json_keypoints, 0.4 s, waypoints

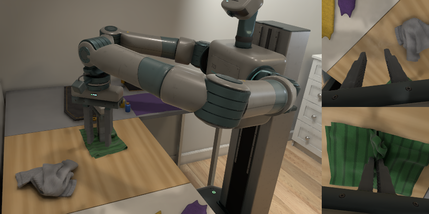R 567 -153 773, 1 0 -100, 10 -100 0, 8. L 645 166 961, 0 0 -100, 83 -56 0, 42. Base. Camera 804 915 1423, -38 -82 -42, -92 40 6
{"right": {"points": [566.3, -152.9, 893.5, 565.6, -138.8, 773.5, 568.3, -166.5, 773.5]}, "left": {"points": [644.8, 166.8, 1081.4, 670.2, 148.7, 961.5, 618.9, 183.7, 961.4]}, "base": [0.0, 0.0, 0.000]}

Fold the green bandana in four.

{"right": {"points": [566.3, -152.6, 899.7, 565.2, -139.3, 779.6, 567.9, -167.0, 779.7]}, "left": {"points": [645.4, 166.6, 1081.1, 670.7, 148.5, 961.1, 619.5, 183.5, 961.1]}}
